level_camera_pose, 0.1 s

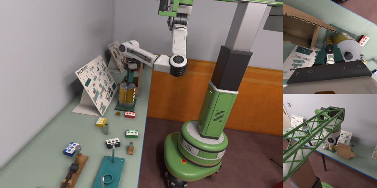R -39 422 1067, 0 100 0, 45 0 -89, 25. Base. Camera 586, 5 44 90, 99 -10 0
R490605517500600500545500411025 B500500500

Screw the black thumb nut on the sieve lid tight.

R491606517500600500514500401000
